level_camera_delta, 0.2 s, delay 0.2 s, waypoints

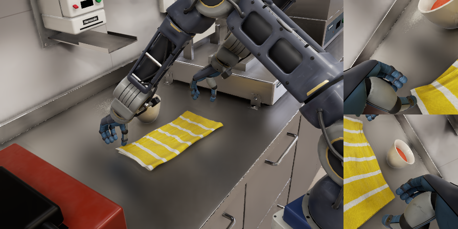R 67 507 934, 0 100 0, -91 0 42, 42, tips 13 12 104, 18 67 105, 3 67 105, -10 67 102. L -192 555 795, 0 100 0, 77 0 -64, 27, tips 13 -20 104, 17 -60 106, 3 -60 105, -11 -60 102. Camera 594, -3 52 86, 100 7 0

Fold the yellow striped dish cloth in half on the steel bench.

R500501500500500500501t500500500i500500500m500500500r500500500 L496514504500500500501t500501500i500501499m500500500r500500500
